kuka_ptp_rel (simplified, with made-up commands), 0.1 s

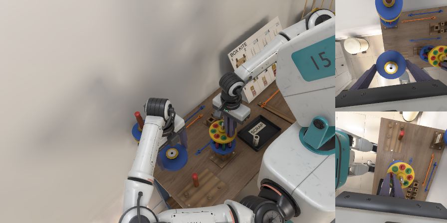R joints 134 4 -114 100 -46 69 -19, 353 32 977, -1 1 -100, 99 11 -1, 9. L joints 129 59 -104 110 -65 102 57, 388 281 1037, 0 0 -100, 11 -99 0, 105. Torso joints 297. Base. Camera -44 459 1806, 60 -28 -75, -59 -79 -17

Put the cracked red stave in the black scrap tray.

R: PTP_REL {A1 0.74, A2 0.38, A3 1.02, A4 -0.96, A5 0.83, A6 1.82, A7 -0.45}
R: GRIP(0.0)
L: GRIP(95.3)
